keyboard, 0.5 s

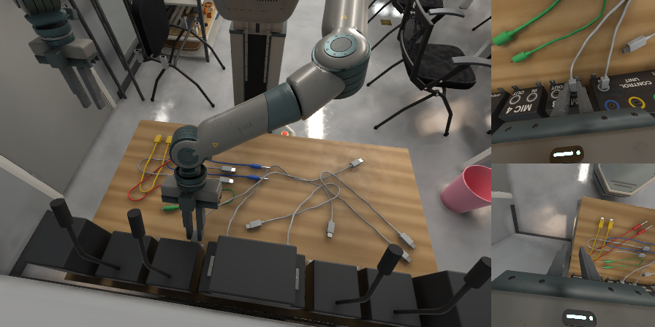R -421 489 496, -2 99 -17, 99 0 -13, 30. L -131 639 177, -6 90 -43, 99 0 -15, 17. Base. Camera 693, 0 85 52, 100 0 0

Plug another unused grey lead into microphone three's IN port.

L> a2 s12 x17
